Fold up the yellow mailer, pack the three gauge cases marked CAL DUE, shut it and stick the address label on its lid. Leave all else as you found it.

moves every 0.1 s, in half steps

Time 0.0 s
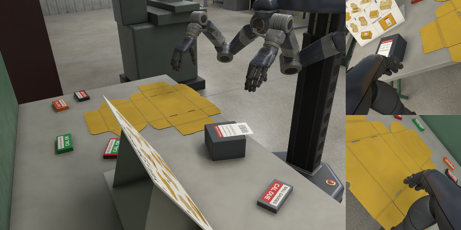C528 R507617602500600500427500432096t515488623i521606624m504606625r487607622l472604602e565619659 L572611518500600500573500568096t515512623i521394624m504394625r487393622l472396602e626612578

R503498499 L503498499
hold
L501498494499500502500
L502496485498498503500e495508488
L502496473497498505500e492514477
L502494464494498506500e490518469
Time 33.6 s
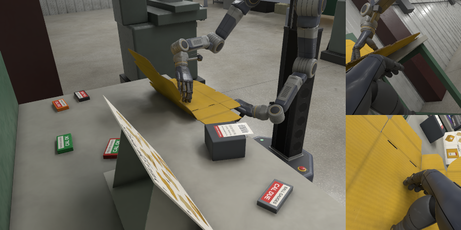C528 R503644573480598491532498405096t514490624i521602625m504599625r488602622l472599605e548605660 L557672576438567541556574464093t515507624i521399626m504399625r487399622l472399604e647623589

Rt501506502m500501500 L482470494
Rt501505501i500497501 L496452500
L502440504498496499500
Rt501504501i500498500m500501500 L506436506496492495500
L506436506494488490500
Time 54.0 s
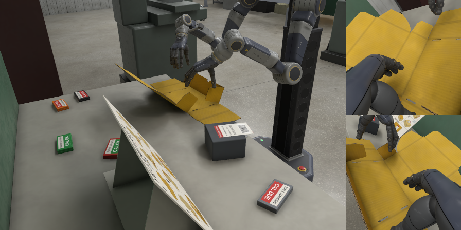C528 R505616607511596475459481411096t515489623i521604625m504605625r488606622l472603603e562616676 L520620548490599507596511473096t515510624i521397625m504396625r487396622l473399604e612614549

R510500543487530486500 L489496519485532505500
R514504540482528492500t500499500i500501500 L488496521485532503500m500501500r500501500
R518510536478526499500 L488496521485534503500
R519518532475524504500 L486496520486534504500t500499501i500501501m500501500l500501500
R516526528474522508500 L487498522486532504500
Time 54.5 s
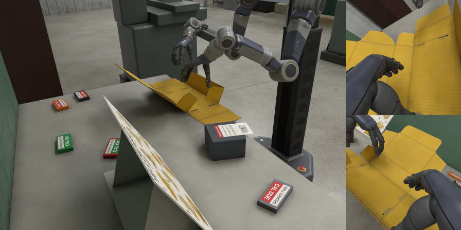C528 R508618616507589455437469429096t515488623i521606624m504606625r488607622l472604602e581623677 L516619553488599496581508442096t515509624i521397625m504397625r487397622l472398604e607610546

R509536521477520512500 L484506523486532504500m500501500r500501500
R498548515479522516500 L483516525486532504500i500501500l500502501
R491556511482520515500 L480534526489526503500
R488552509488518514500 L477560528494518503500
R490538506492512509500 L478576526496510502500
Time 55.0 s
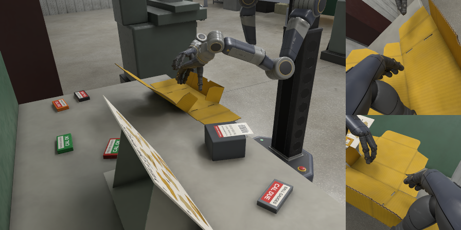C528 R506630620486579440430449449096t515488623i521606624m504606625r488606622l472604602e603624674 L510627560483598489564502423094t515508624i521399625m504398625r487398622l472401605e603608546

R496518502497506505500 L481580521
L487574515
L495562509
R497500498 L498548503
R488502493 L502536501
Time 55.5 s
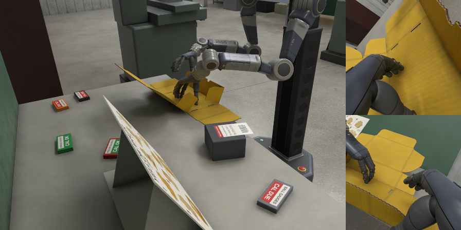C528 R505632620483577439430447452096t515488623i521606624m504606625r488607622l472604602e605624674 L506644563482598489563502422096t515510624i521399625m504398625r487398622l472401605e604610550

R469504482 L504536498
R443508467501500498500 L502538497t501498500i501501500l500498499
R430510453504500493500 Lt502492502i501504501m500502500
R435508441510500487500 Lt502485504i501506502m500504501
R453508438514502480500 Lt502487503i501505501m500503500
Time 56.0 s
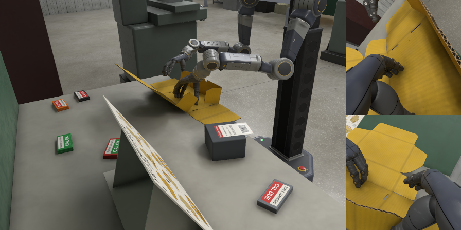C528 R492634611487580442428452450096t515487623i521606624m504606625r488606622l472604602e587624676 L506644563481598489563503422096t514511623i520400626m504400625r487398622l472399604e604610551

R476508442517504475500 Lt501490503i501503501m500501500
R495510449519506472500 Lt501489503i501504501
R508510454519508472500t502501501 Lt501486503i501506501m500501500
R515510458519510472500 Lt501488503i501505501m500501500
R518510457522510471500t504501501 Lt501491503i501503501m500499500
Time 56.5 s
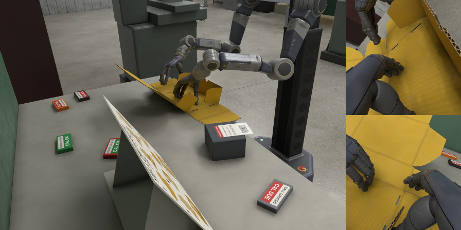C528 R492636599504589455418478448096t513488623i521606624m504606625r488607622l472604602e572621673 L506644563481598489563503422095t514510623i520399625m504402625r487398622l472399604e604610551

R519510460520510474500 Lt501492502
R515508467515508481500 Lt501493502i501502501
R509506480509506489500t505500500 Lt501492502
R503504490505502496500t504499500 Lt501488503i500504501m500501500
R499502497 Lt501485503i500506501m500502500
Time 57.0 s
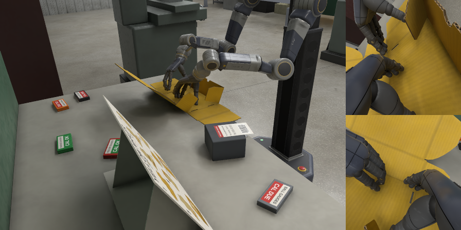C528 R497638592518593467412500452096t516489623i521606624m504606625r488607622l472604602e566618669 L506644563481598489563503422095t514510624i520400626m504401625r487398622l472399604e604610551

Rt502498500 Lt501482504i500508501m500503500
Li500507501
Rt501498499 Lt501484503m500501500
R497502498 Lt501488503i501506502m500499500
R494504494t500498499 Lt502491502i501504501m500498500
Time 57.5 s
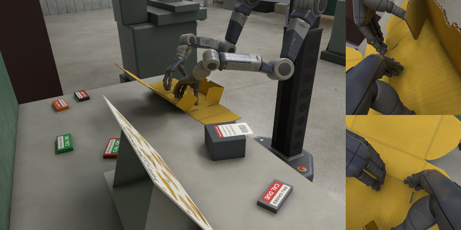C528 R497638592518593467412500452096t517488623i521606624m504606625r488607622l472604602e566618669 L506644563481598488563503422094t513510624i520399625m504403625r487398622l472399604e604610550

Lt502493502i501503501m500497500
Lt501494502i501502501
Rt500499500 Lt501494502
Rt499500500 Lt501493502
Lt501490503i501503501m500501500
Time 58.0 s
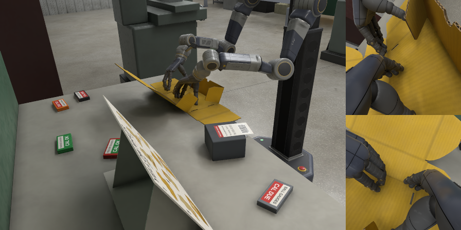C528 R496638591518593467412500452096t516487623i521606624m504606625r488607622l472604602e565618669 L506644563481598489563503422095t514510624i520400626m504400626r487398622l472399604e604610551

Lt501489503i500504501
R493502505 Lt501488503
R484500520497500498500e495498513
R470498540495500497500t501500500 Lt501489503i501504501
R455496562495500497500t501500500 Lt501490503
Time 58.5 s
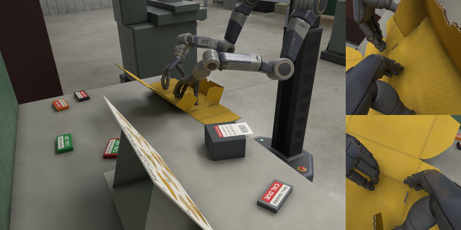C528 R493638596519592465412500452096t515488623i521606624m504606625r488606622l472604602e564617671 L506644563481598488563503422094t514510624i520399626m504401626r487398622l472399604e604610551

R445496579495498497500 Lt501491502i501503501
R440500588497492498500t499500500 Lt501492502m500499500
R434506582499488497500 Lt501493502
R422512559501486498500 Lt502489503i501504501m501500500
R414514524500484500500 Lm500501500
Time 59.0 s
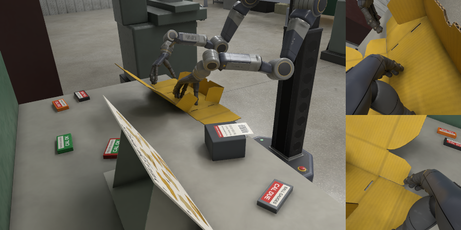C528 R479638616523591464416500446096t515488623i521606624m504606625r488606622l472604602e555612676 L506644563481598488563503422095t514510623i520400626m504401626r487398622l472399604e604610551

R415514483500486500500 Lt501486503i501505501
R430514450503488502500 Lm500501500
R474510429506494506500 Lt501489503i500504501
R520508426508498507500 Lt501490503
R550506453506500506500 Lt501486503i500506501
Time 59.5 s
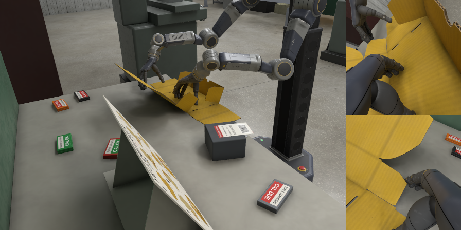C528 R465640605525592470422500437096t515488623i521606624m504606625r488607622l472604602e542602668 L506644563481598489563503422095t514510624i520399626m504402625r487398622l472399604e604610551

R562502489504502505500 Lt501488503i500505501
R568506514503500502500 Lt501490503i501504501m500499500
R573510517504500500500i501497501 Lt501491503i501503501
R571508509504506500500i501497501
R566502490503512499500 Lt501493502i501502500m500499500
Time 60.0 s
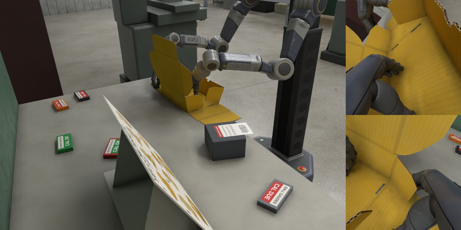C528 R483640607520594472420499440096t515488623i521605624m504606625r488607622l472604602e558614673 L506644563481598489563503422095t514511623i520400626m504401626r487398622l472399604e604610551

R558500460503520499500 Lt501493502
R547500435501522498500i501500500e529514489 Lt501489503i501504501m500501500
R541504425501514498500 Lt502487503i501505502
R535508428
R530508441t502500501 Lt501490503i501504501
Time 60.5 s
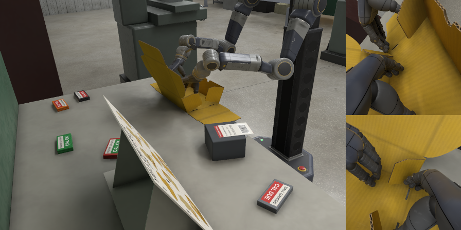C528 R496640593516594470412500452096t512488623i521605624m504606625r488607622l472604602e566618670 L506644563481598488563503422095t514510624i520400626m504402626r487398622l472399604e604610551

R519504460t504500501i502501500
R507504481 Lt501484503i500506501m500501500
R500502493t503500500 L505536496t501480504i500507501m500502500
Lt502481504m500501500
Lt502477504i501508501m500502500
Rt501499499i499500499 Lt502476504i501509501
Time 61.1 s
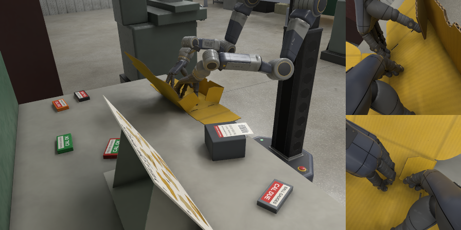C528 R499641588516594470412500452096t516489623i522605624m504606625r488607622l472604602e565618668 L506644564481598488563503422094t513511623i520401626m504403625r487398622l472399604e604610551

Rt500498499i499501499 Lt502477504
Lt502478504i501508501
Rt501498499i499500500 Lt502480504i501507501
Rt500499499i499498501
Ri499496502 Lt502481504
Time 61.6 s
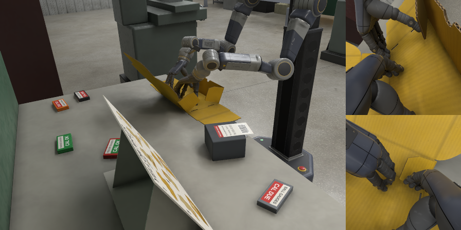C528 R499641588516594470413500452096t516488622i521604624m504606625r488607622l472604602e565618668 L506644563481598488563503422093t513510624i520401626m504403625r487398622l472399604e604610551

Rt500501500i500496501 Lt502483504i501506501m500500501
Rt500502501 Lt502485504i501504501m500499501
Rt502503501 Lt502488503i501503500m500498500
Rt501503501 Lt502491502i501502500
Rt500502500 Lt502492502i501501500m500497500
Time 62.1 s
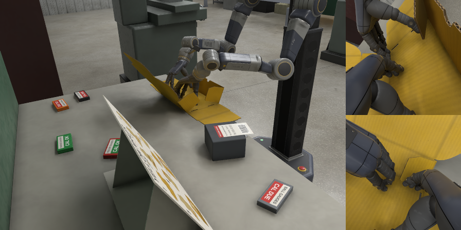C528 R499641588516594470412500452096t517492623i521600625m504606625r488607622l472604602e565618668 L506644563481598488563503422093t513510623i520401626m504403625r487398622l472399604e604610551

Ri500499500 Lt502493502i501500500
R497504498500502500500 Lt502490503i501501500
R495504501i500498501 Lt502492502i501500500
R488502516t499499500i500504500
R477498535i500506499 Lt502488503i501503500m500501500
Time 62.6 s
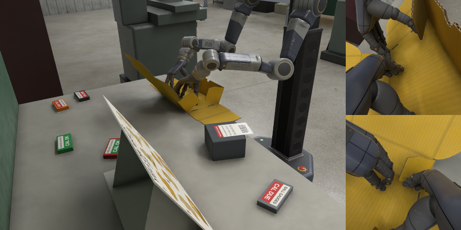C528 R498641589516594470412500452094t516493623i521598626m504606625r488607622l472604602e566618669 L506644564481598488563503422095t513511623i520401626m504401625r487398622l472399604e604610551

R464492558i500507498 Lt502483504i501505501m500502500
R459478571i500506498 Lt502486503i501503500m500501500
R469450561t500497500i500503499 Lt502489503
R485426542500496500500t500496500i500501500 Lt502483504i501505501m500501500
R498428524500488504500 Lt502480504i501507501m500502500
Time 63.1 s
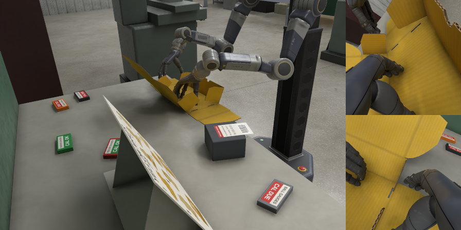C528 R490630605516594470413499451096t515489623i521606624m504606625r488607622l472604602e562617672 L506644564481598488563503422094t513510623i520401626m504402625r487398622l472399604e604610551

R504440514499480509500
R508458507498472511500 Lt502484504i501505501
R508472502498468511500 Lt502487503i501503500m500499500
R509482501497466512500 Lt502489502i501502500
R507486500497468512500 Lt502491502i501501500m500498500
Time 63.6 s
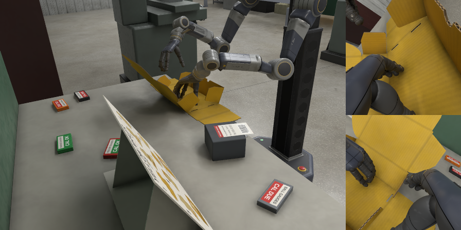C528 R493619608513595472429489431096t516488623i521605624m504606625r488607622l472604602e559615674 L506644564481598488563503422094t513510623i520401626m504402625r487398622l472399604e604610551

R504492498498478508500 Lt502491502
R502498497498488503500 Lt502492502i501500500
Lt502494502m500499500
Li501499500
Lt502495502m500499500
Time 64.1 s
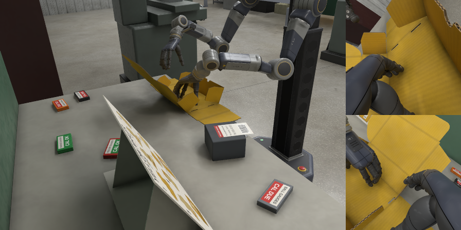C528 R494617608513595472437485423096t516488623i521605624m504606625r488607622l472604602e558614675 L506644564481598488563503422095t513511623i520401626m504400625r488398622l472399604e604610551

hold
Lt502492502i501502500
Lt502488503i501504501m500502500
Li501505501
Lt502491503i501504501m500501500
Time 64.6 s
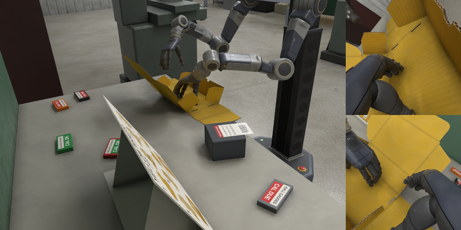C528 R494617608513595472437485424096t516488623i521605624m504606625r488607622l472604602e558614675 L506644563481598489563503422094t513509624i520399626m504401625r487398622l472399604e604610551

Lt502493502i501503501m500499500
Lt502494502
Lt502495502i501502501
Lt502496501m500499500
Rt503502501i500502499
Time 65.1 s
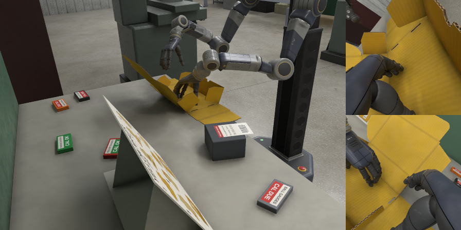C528 R494617608513595471437485424096t516488623i521605624m504606625r488607622l472604602e558614675 L506644563481598488563503422095t513510623i520400626m504400625r487398622l472399604e604610551

Rt530521502i502512495m500507499r500502499
Rt555551491i503521489m500518496r499512496l498504498
Rt554578471i505532477m501532488r497520491l494510493
Rt519588454m501537480r496530482l490515487
Rt486569460i503514487m501527482r496525482l490515485
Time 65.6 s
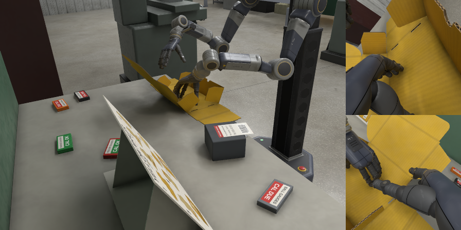C528 R494617608513595472437485424068t578550607i525631610m504632618r486623615l468610598e558614675 L506644563481598488563503422096t513511623i520400626m504400625r487398622l472399604e604610551

Ri501506493m500514488r498515488l493511488
Rt487513493i501503497m500505495r499507493l497505493
Rt493504499i501506493l499502497
R500506496500494500500t496502499l500501499 L506528494t502495502i501500500
R506512490498482499500l500501499 L508510493m500499500
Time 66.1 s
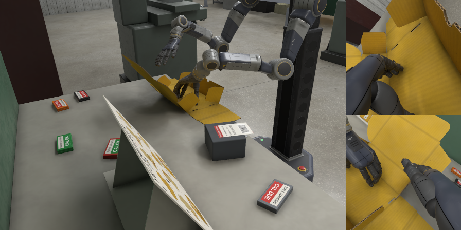C528 R494618608513595472439485422029t557603575i527640601m505654602r483645598l460623585e558614675 L506644563482598488563502422096t513510623i519399626m504400625r487398622l472399604e604610550

R513516485497472498500e489492507 L511480488t502497501
R519516483494466499500 L516440484t502496501i501502500m500501500
R522514485494464499500 L523406484503498502500t501501500i501499499m500499500l500502501e496484475
R525514485492464498500 L531402486506494501500
R522516485492464498500 L535418483510488499500t501503499i501494498r500499500l500501501
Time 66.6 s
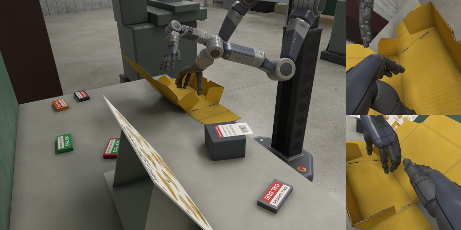C528 R498622603524593473465482408028t555604574i527641601m505654602r483645598l460623585e554612675 L511628560482598490564504423091t515507624i521404627m504399625r487398622l472401604e604609546

R519518483495464497500 L535444483515480497500
R517520482495464497500 L537466484519474499500m500499500r500499500l500499499
R514522480494464499500 L539480485520470498500t500501500r500499500l500498499
R504524477494468499500 L540486486520470498500t500501500i500494498m500498500r500499500l500497498
R488530470494474499500 L539490488522470499500r500499500
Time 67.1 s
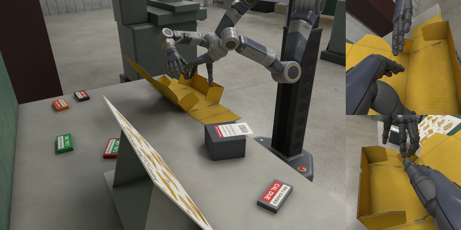C528 R502628598534591477497477403028t555604574i527641601m505654602r483645598l460623585e547606671 L521618556484599503581515443095t515510624i521402627m504397625r487397622l472398603e612613548

R467534465497482498500 L538492487522470499500t500501500m500498500r500498500
R449534464498492499500 L537492489520470498500r500499500l499497499
R448534470 L539492488520470498500t500501500i500495499r500499500l499496498
R462534478 L539492488520472498500t500501500m500499500r500499500
R483530490 L539492488520472498500t500501500i500495499m500498500l500498499
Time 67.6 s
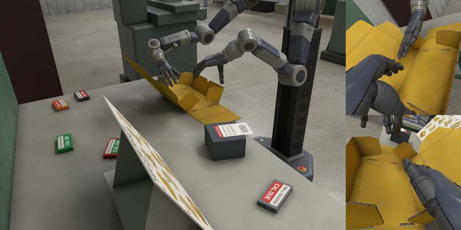C528 R491637589538590479505475403028t555604574i527641601m505654602r483645598l460623585e535590659 L531616553482597518593522472096t515511623i521397625m504395625r487395622l472397603e621619555

R503524502502500501500 L539492488522470499500t500501500r500499500
R518516513501498498500 L537492492519472499500t500501500r500499500
R528508519499496497500 L530494496515476502500
R535508523500492493500 L522502506514478508500
R534508525499488490500 L514512520512476516500
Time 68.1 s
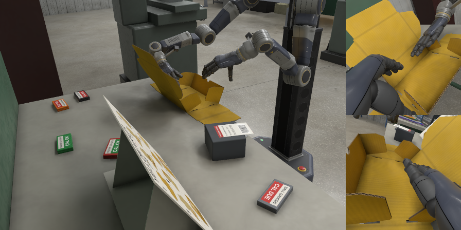C528 R495640592539590479508474404028t555604574i527641601m505654602r483645598l460623585e537593660 L539614552474592529596527500096t515512623i521396625m504394625r487393622l472396602e630623565

R533510526498484487500 L507518527510474519500
R533512526496480486500 L504522530509474521500
R530512524496482486500 L502530524508474523500
R527514521497486489500 L497540512505476524500
R523512516498490492500 L490544501501478522500
